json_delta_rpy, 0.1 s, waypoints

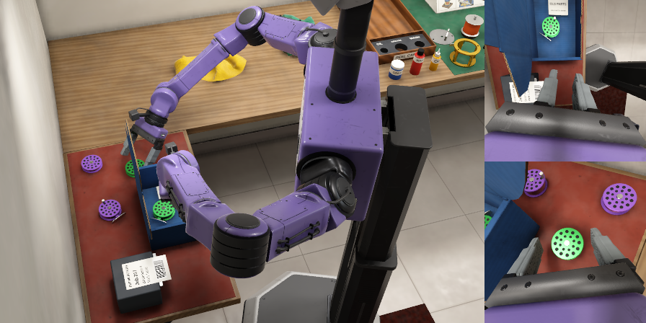R 614 -178 45, 37 59 -72, 84 -54 -1, 83. L 410 108 245, 6 -34 -94, -98 -20 1, 28. Base. Camera 191 990 1429, 6 -66 -75, -99 -12 3

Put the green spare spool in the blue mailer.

{"right": {"position": {"x": 4.5, "y": 5.8, "z": -19.2}, "rotation": {"roll": -0.1, "pitch": -0.4, "yaw": -0.2}}, "left": {"position": {"x": -0.9, "y": -0.8, "z": 0.2}, "rotation": {"roll": 0.0, "pitch": 0.1, "yaw": 0.0}}, "base": {"forward": 0.6, "left": 0.0, "turn_left": 0.0}}
